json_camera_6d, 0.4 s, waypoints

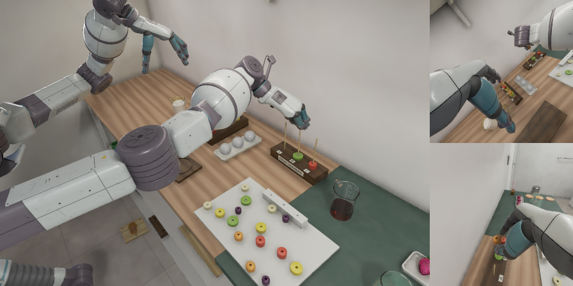R 285 -70 973, 49 51 71, 54 46 -71, 16, tips 21 33 153, 23 84 155, 8 54 93. L -173 -274 990, 11 79 60, -94 28 -19, 119, tips 22 14 152, 30 -130 154, 6 -130 154. Base. Camera 756, -11 -79 -60
{"right": {"position": [0.285, -0.070, 0.973], "rotation": [0.685, -0.727, 0.053, 0.541, 0.458, -0.705], "gripper": 0.016, "thumb": [0.021, 0.033, 0.153], "index": [0.023, 0.084, 0.155], "middle": [0.008, 0.054, 0.093]}, "left": {"position": [-0.173, -0.274, 0.990], "rotation": [0.320, 0.544, -0.776, -0.941, 0.275, -0.195], "gripper": 0.119, "thumb": [0.022, 0.014, 0.152], "index": [0.030, -0.130, 0.154], "middle": [0.006, -0.130, 0.154]}, "base": [0.000, 0.000, 0.000]}

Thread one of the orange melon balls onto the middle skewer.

{"right": {"position": [0.286, -0.064, 0.963], "rotation": [0.688, -0.723, 0.058, 0.541, 0.458, -0.705], "gripper": 0.000, "thumb": [0.021, 0.045, 0.153], "index": [0.024, 0.072, 0.155], "middle": [0.008, 0.054, 0.092]}, "left": {"position": [-0.174, -0.274, 0.990], "rotation": [0.320, 0.544, -0.776, -0.941, 0.276, -0.195], "gripper": 0.119, "thumb": [0.022, 0.014, 0.152], "index": [0.030, -0.130, 0.154], "middle": [0.006, -0.130, 0.154]}, "base": [0.000, 0.000, 0.000]}
